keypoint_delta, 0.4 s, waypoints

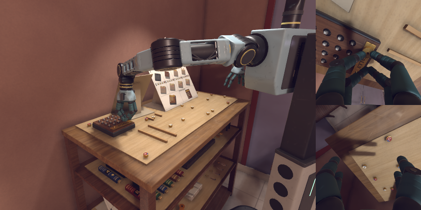R 530 284 1263, -6 99 14, -91 0 -42, 112, tips 19 -66 131, 19 66 131, -19 66 131, -19 -66 131. L -150 343 810, -3 99 -13, 97 -1 -25, 7, tips 19 10 131, 19 -13 131, -19 -5 130, -19 5 130. Base. Camera 418, 0 33 95, 100 0 0

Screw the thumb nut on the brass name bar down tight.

R499500499501499501501500501 L499502500477499498498499508t499476487i500533479m500529479r500471478 B500500500
